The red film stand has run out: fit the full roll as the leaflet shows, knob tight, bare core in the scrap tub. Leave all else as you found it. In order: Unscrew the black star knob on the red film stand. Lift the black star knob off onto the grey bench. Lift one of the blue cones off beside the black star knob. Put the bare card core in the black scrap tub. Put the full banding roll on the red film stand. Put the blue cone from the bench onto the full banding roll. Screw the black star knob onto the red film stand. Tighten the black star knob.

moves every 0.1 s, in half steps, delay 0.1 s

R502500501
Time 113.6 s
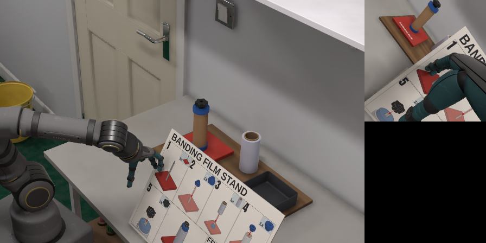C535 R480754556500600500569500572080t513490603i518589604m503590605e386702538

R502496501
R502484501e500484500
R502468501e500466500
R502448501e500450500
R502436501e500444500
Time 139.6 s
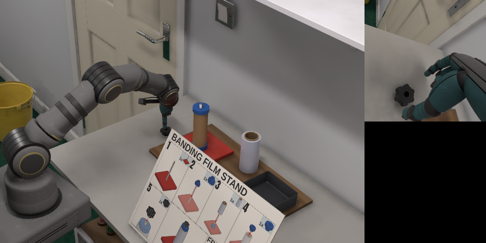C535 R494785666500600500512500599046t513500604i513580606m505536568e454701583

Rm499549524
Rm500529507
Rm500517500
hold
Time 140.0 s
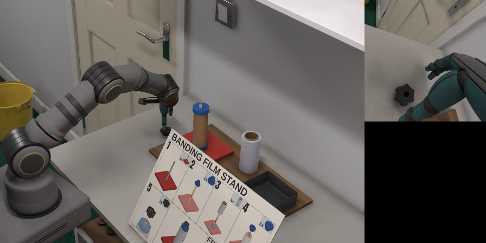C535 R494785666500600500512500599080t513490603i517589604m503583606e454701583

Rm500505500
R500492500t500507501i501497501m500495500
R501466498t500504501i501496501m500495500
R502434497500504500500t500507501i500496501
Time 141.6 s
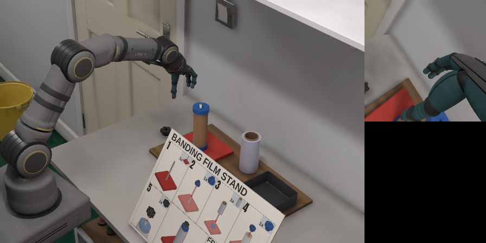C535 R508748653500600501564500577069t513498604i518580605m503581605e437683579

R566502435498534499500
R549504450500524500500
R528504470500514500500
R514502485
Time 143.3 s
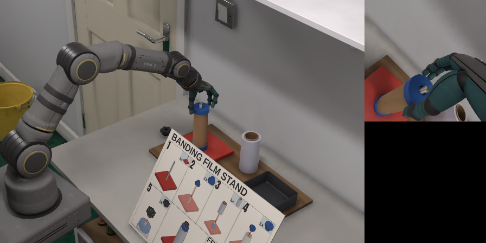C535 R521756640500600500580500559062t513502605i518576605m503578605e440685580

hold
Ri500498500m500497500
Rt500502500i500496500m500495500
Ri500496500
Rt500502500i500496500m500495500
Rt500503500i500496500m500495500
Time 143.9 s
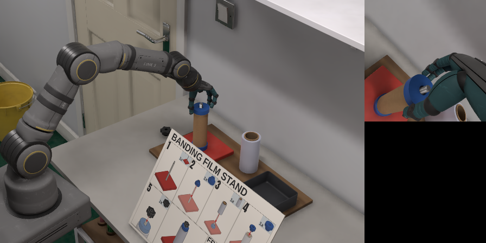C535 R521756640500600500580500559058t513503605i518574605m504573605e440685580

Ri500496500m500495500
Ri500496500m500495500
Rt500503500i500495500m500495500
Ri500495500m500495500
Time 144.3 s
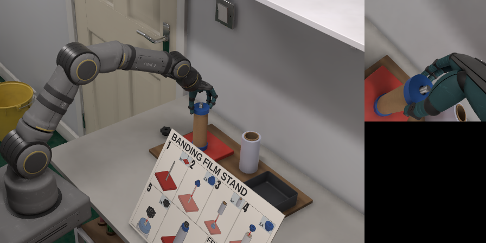C535 R521756640500600500580500559051t513505605i518569605m504568605e440685580

Ri500495500m500498500
Rt500498500i500498500m500500499
Rt500505499i500497499m500498499
Rt500512499i500493499m500495499
Rt500517499i500489498m500493499
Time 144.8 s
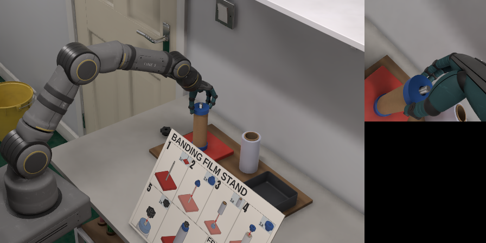C535 R521756640500600500580500559047t513506605i518566605m504566605e440685580

hold
R500494500t501517498i499488498m500492498
R500486500
R501460498
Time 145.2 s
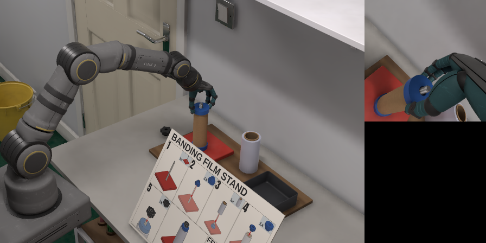C535 R521755640500600500580500560045t513507605i518565605m503565605e440685580

R500434500
R494412513
R487408532
R478434566
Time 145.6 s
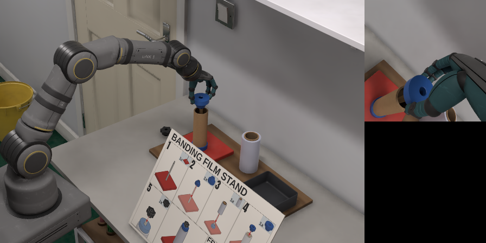C535 R521745641500600500580500559045t513507604i517564605m503565605e439683579

R470472594
R463516609
R462546611
R466572597
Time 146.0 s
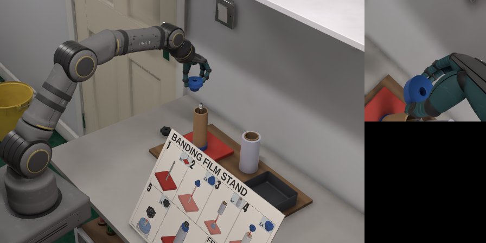C535 R515741656500600500580500559045t513507604i517564605m503565605e438686585

R472592584
R476606570
R479612565
R478612562
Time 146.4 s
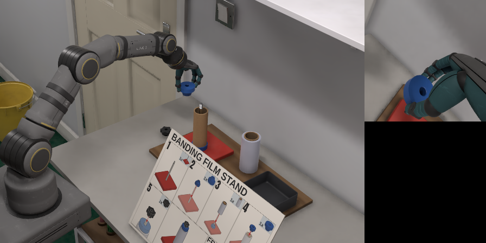C535 R511756669500600500580500559045t513507604i517564605m503565605e438694594

R479614560
R480614556
R485616547
R488608535
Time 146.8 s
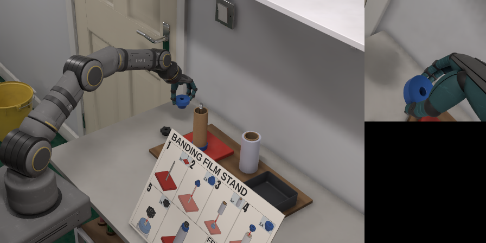C535 R507775679500600500580500559045t513507604i517564605m503565605e439705603

R495596520
R498574508
R500554500
R501530498
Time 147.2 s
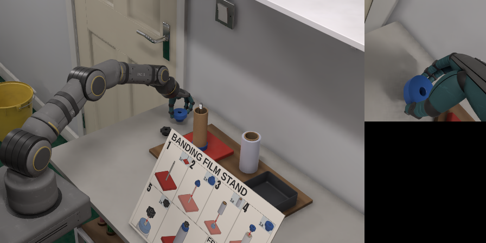C535 R506790683500600500580500559045t513507604i517564605m503565605e440716607

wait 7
R501498498
hold
hold
R501498498500498500500t500509500i500494500m500496500
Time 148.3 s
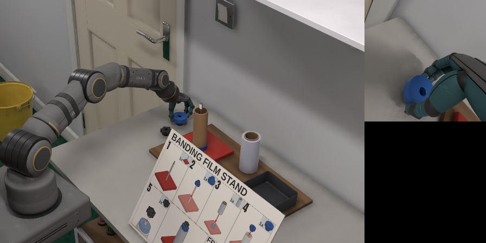C535 R506793683500600500580500559045t513507604i517564605m503565605e440718608

Rt501500500i500499500m500499500
Rt500499500i500501500m500501500
R501498498500498500500t500499500i500502500m500502500
R501492498t500499500i500503500m500503500
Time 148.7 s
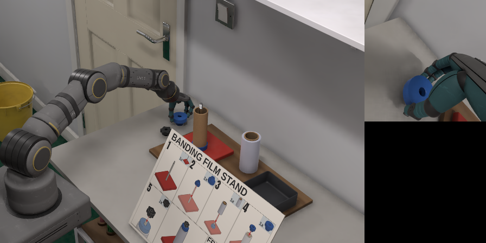C535 R506793683500600500580500560048t513504604i518565605m503566605e440718608

R500482500t500498500i500503500m500503500
R498458499493500496500t500493500i500511500m500511500
R498434499486500489500t500492500i500513500m500512500
R499412494476500483500t500495500
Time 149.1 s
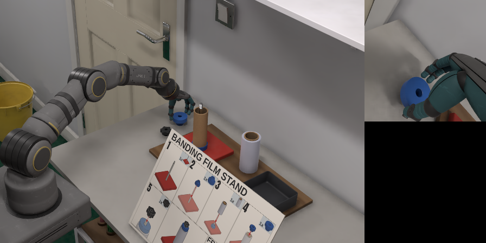C535 R506789683501600498579500561059t513500604i518572606m503573605e440717608

R498404487470502477500t499500500
R499414476465502474500t500502500
R500434462463502472500
R501456449462500474500
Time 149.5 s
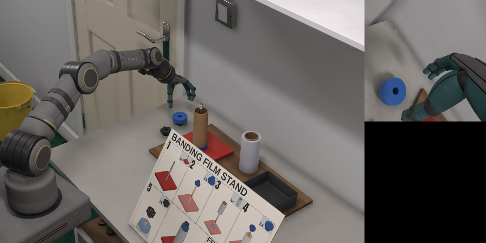C535 R506775680514597482580500560069t513498604i518580605m503579605e435712609

R503476438462502474500
R503486431462502474500
R504494429463502472500
R506494426465500474500
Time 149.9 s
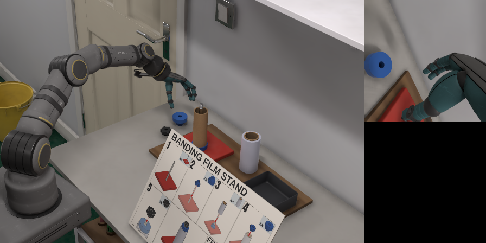C535 R507770670528588462580500560068t513499604i518580605m503579605e428708610

R509498424465500474500
R523502418465502476500
R534506415469502478500
R539508425474502484500
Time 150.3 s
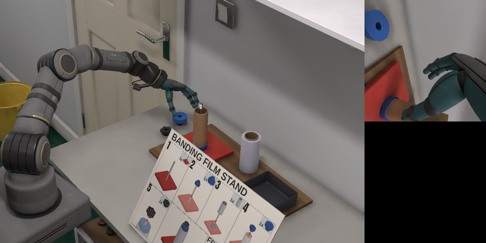C535 R509770657540574446580500560068t513499604i518580605m503579605e420705611

R533508443483500490500
R521506466
hold
R506500494
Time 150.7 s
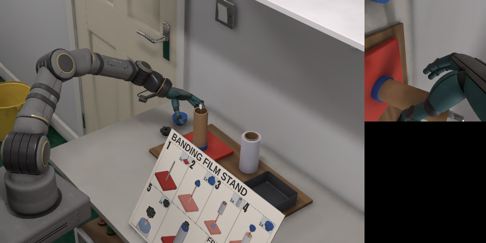C535 R515771647544566440580500559068t513499604i518580605m503579605e419706612

hold
hold
hold
R511494486t500505500i500496500m500495500
R521492470
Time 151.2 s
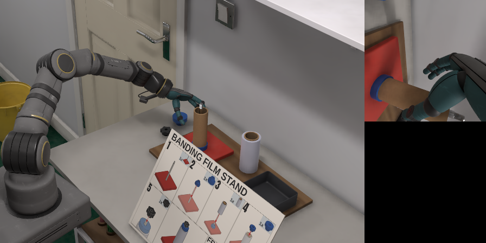C535 R515771647544566439580500559068t513499604i518580605m503579605e419706612

R530496460t500505500i500496500
R527502460t500502500i500499500m500499500
R521508470t500507500i500496500m500498500
R515510479t500501500i500499500m500499500
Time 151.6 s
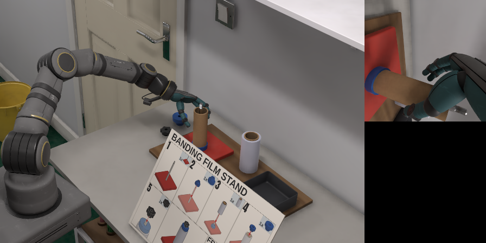C535 R519770642545566439580500559059t513504604i518576605m503575605e421705611

Rt500507500i500496500m500497500
Rt499498500i500499500m501500500
R502502497
Ri500501500m500501500
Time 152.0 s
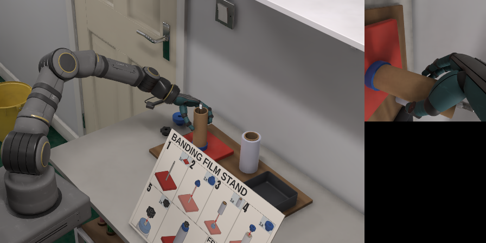C535 R521771640544566440580500559052t513508605i518573605m503573605e421705611

Rt500498500
hold
Rt500505500i500496500m500495500
Rt500505500
Ri500496500m500495500
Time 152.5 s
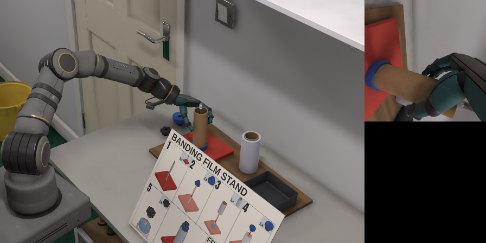C535 R521772640544566439580500559055t513506605i518573605m503573605e421705611

Rt500504500i500495500m500495500
Rt500504500i500495500m500495500
Rt500504500i500495500m500495500
Rt500504500i500498500m500495500
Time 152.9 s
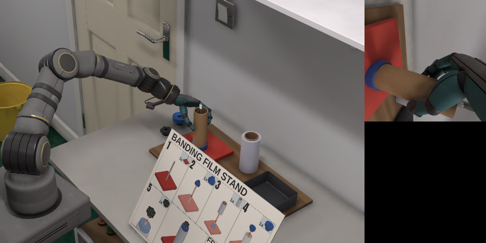C535 R521772640544566439580500559043t513511605i518567606m503566605e421705611

Rt500501500m500499500
Rt501508499i500495499m500498499
Rt501516497i500490498m500496498
Rt501521496i500487498m500493498
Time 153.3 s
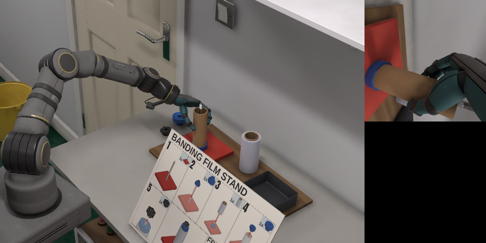C535 R521772640544566439580500559040t513512605i518565605m503564605e421705611

hold
R500496500t501521495i499485497m500492498
R500494500
R500474500
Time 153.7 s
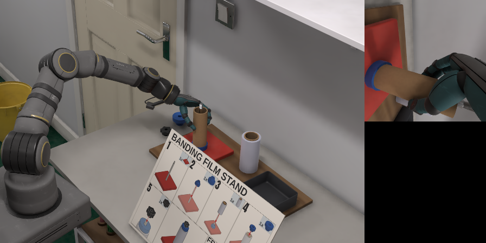C535 R521771640544566439580500559037t513514604i518565605m503564605e421705611

R501444498t501520496
R501408498
R501380498
R501364498
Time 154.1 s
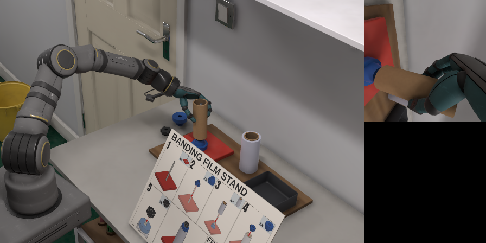C535 R520762640545566440580500560037t513514604i517564605m503563605e421701608

R501358498
R502358497500502500500
R504360493502504501500
R510384483508512502500
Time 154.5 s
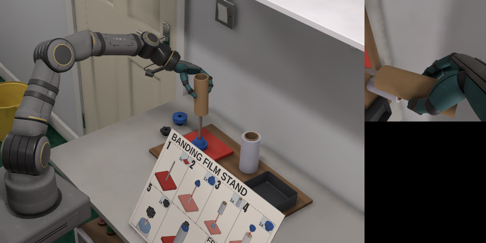C535 R520739640544566440581500559037t513514604i517564605m503563605e421692601

R518428474516520508500
R527474460523530509500
R530504455528534512500
R531516453529536511500
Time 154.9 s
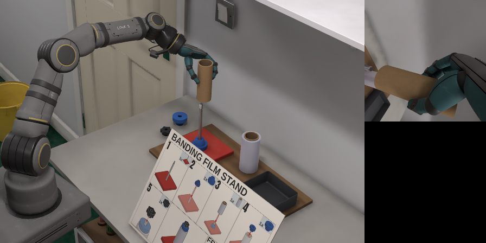C535 R523728635534573441587499549037t513514604i517564605m503563605e425689597

R530518451530536509500
R530520451529536506500
R530520451530536504500
R530520451531536503500
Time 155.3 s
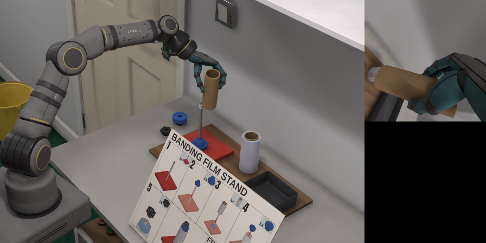C535 R527731628519584449595497530037t513514604i517564605m503563605e430690596

R530518451532536501500
R529518450531536500500
R529518450532536498500
R526520450531538496500
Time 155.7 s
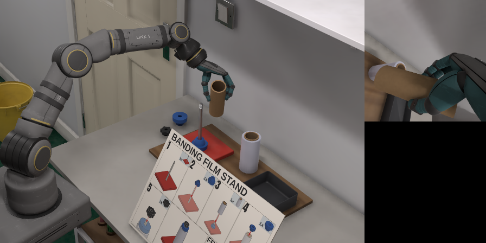C535 R532735620509592462599494509037t513514604i517564605m503563605e434691594

R527520449532538494500
R526520450530538493500
R527520449529538492500
R526522450530538490500
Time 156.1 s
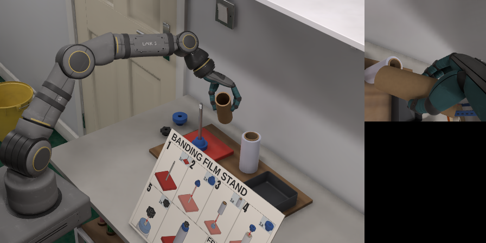C535 R536738613505597478599492486037t513514604i517564605m503563605e436690592

R526520450529538487500
R524520449527538486500
R523520451527536483500
R523522451527538483500
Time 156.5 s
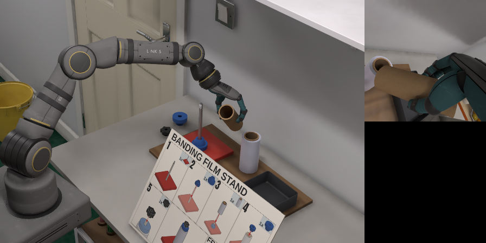C535 R541742605508599492593490464037t513514604i517564605m503563605e437690591

R522522453525538482500
R523522451523538481500
R524522454523538479500
R523522451521538478500
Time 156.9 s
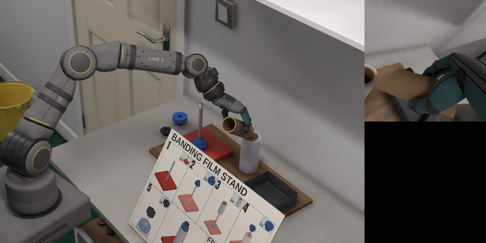C535 R545746598518598504581488443037t513514604i517564605m503563605e438691592

R522522453520540475500
R522524453519540477500
R521522454518540474500
R523522455517540473500
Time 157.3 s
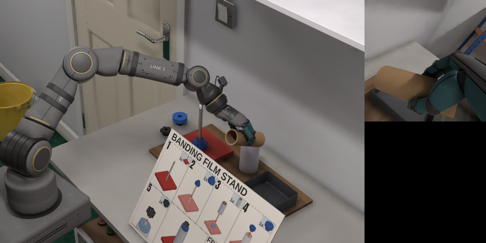C535 R549750590532594510564486425037t513514604i517564605m503563605e439694594

R521522454515540472500
R523524455512540472500
R521524454512540472500
R523534455511540471500t500521496m501493499
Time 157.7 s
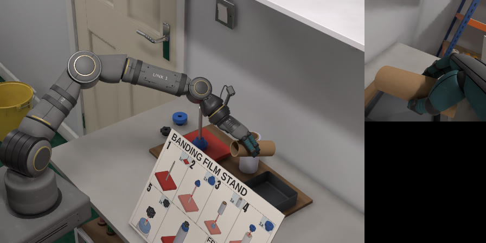C535 R554753583549587509543485411037t513514604i517564605m503563605e440700598

R523548455509540470500
R521574461505536473500
R517598468505530477500
R511604479502520485500
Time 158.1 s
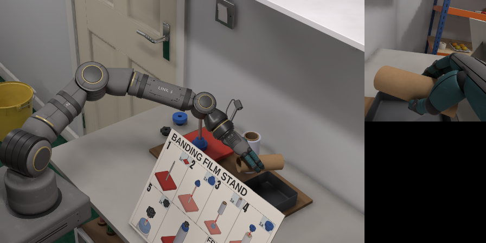C535 R558762576563578501520485403037t511514604i517564605m503564605e444711603

R506592487502512492500
R501562494
R499534497501502498500
Rt503521495m500492498
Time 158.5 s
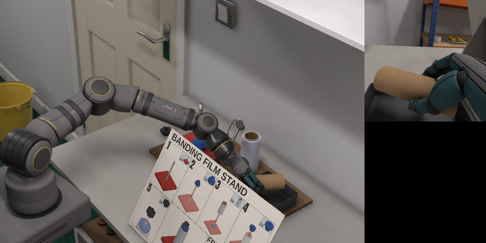C535 R559776573567574497512485402037t511514604i517564605m504564605e447724605

hold
hold
R500518500
R500538500
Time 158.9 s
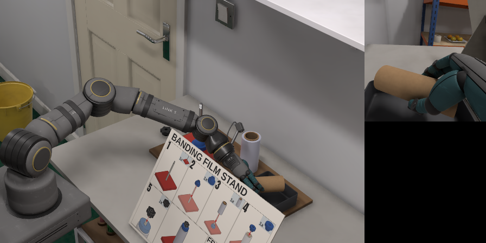C535 R559777573567574497512485402037t512514604i517564605m503564605e447725605

R498558499
R498564499
R498558499
R500546500
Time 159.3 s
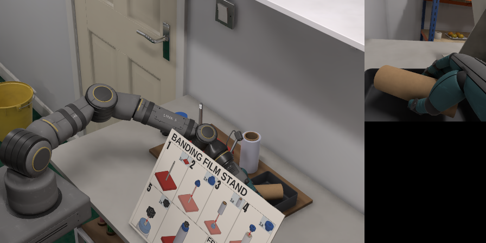C535 R559786573567574497512485402037t512514604i517564605m503563605e448730605

R500526500
R500512500
hold
hold
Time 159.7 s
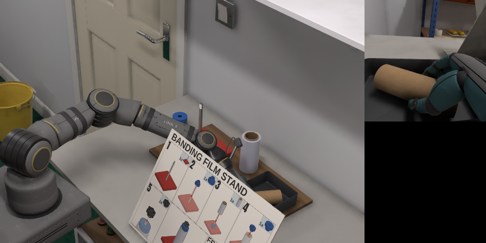C535 R559790573567574497512485402037t512514604i517564605m503563605e449734605

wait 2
Rt501510498i500493499m500496499
R500500500500498500500t499500500i500499500m500499500
Rt500499500i500501500m500501500
R500498500t500499500i500502500m500502500
R500494500t500499500i500502500m500503500
R501482498499498502500t500498500i500503500m500503500
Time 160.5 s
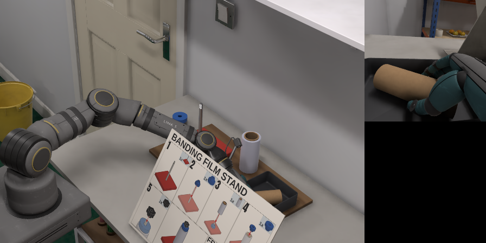C535 R559790573567574498513485402041t512511604i517566605m503565606e448734605

R501456498501492506500t500492500i500508500m500508500
R503428499503486511500t500488500i500513500m500513500
R502398504504478517500t500485500i500515500m500516500
R501382510502472523500i500510500
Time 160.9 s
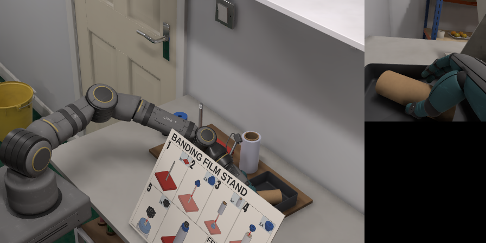C535 R559785573565576500517486402056t512505605i517574605m503573606e448728605

R501380533503466525500
R498390557502462527500
R496416587501458524500
R494440609501458522500
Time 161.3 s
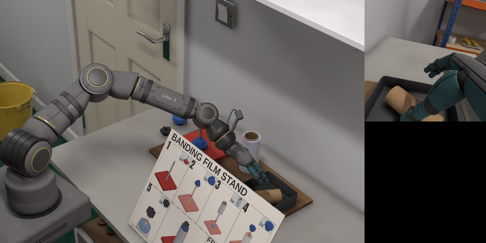C535 R558766578553584512535491407077t512494604i517584605m503584606e447709599

R494462621499460521500
R494474628500462519500
R494484623498464518500
R494494616499468516500
